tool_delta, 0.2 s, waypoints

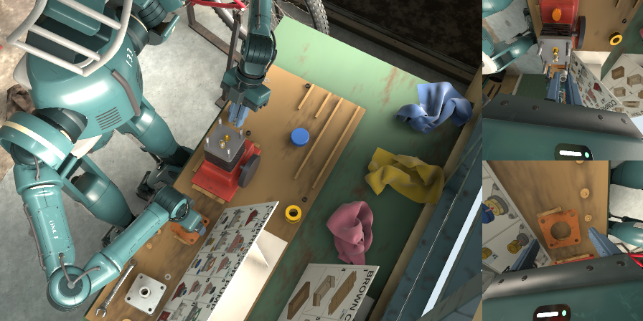R -158 1631 550, 9 99 11, -82 1 57, 96. L -22 1412 734, -24 90 -36, 75 -7 -65, 12. Base. Camera 1696, -1 91 40, 100 1 0

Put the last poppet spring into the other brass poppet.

R500500500500500500500 L506481530498495484488
